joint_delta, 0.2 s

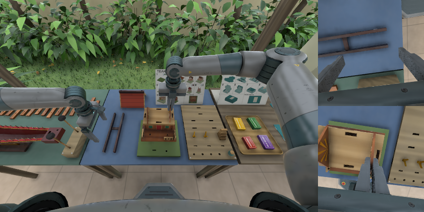R joints 90 25 -98 108 -93 82 -96, 550 -63 1036, 0 0 -100, -1 -100 0, 5. L joints 93 63 -117 127 76 -70 -24, 455 333 963, 0 0 -100, -100 1 0, 128. Torso joints 832. Base. Head 0 50. Camera 133 2 1552, 64 0 -77, 0 -100 0

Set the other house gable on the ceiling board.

R500502500502500500501495 B500500500
